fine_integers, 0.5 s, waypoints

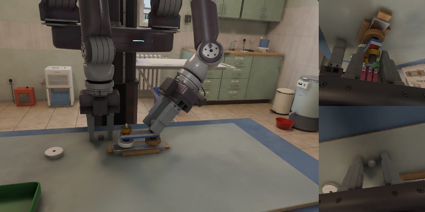R 403 -69 22, -1 0 -100, 0 100 0, 37. L 472 55 78, 14 -64 -75, 98 20 1, 33. Base. Camera 952 -72 308, -90 26 -34, 26 96 6
40265,-6935,2220,15,-31333,47,3690,47233,5510,7819,15982,19464,-5911,3315,0,0,0

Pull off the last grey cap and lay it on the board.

42541,-5033,8531,-1378,-31312,34,3690,47248,5554,9598,15979,19467,-5908,3315,12,-9,3
